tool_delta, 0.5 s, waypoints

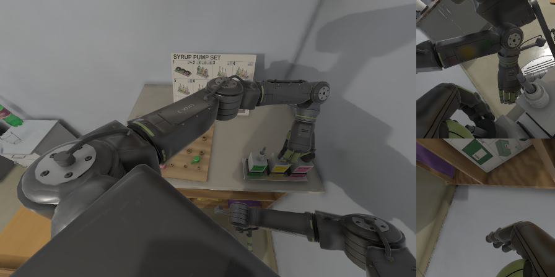R 192 731 52, 23 75 -62, 59 40 70, 96, tips 15 -12 123, 21 106 124, 4 106 125, -13 107 122, -28 104 102. L 280 483 286, 0 100 -3, 25 2 97, 31, tips 14 -23 124, 24 -69 125, 6 -70 126, -10 -43 56, -22 -42 51. Base. Head 37 53. Camera 1418, 0 80 60, 100 0 0

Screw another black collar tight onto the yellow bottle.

R500500500500500500500t500500500i500500500r500500500 L500501499498501504486t500488498i499505499m501506498r499501501l500500500 B500500500
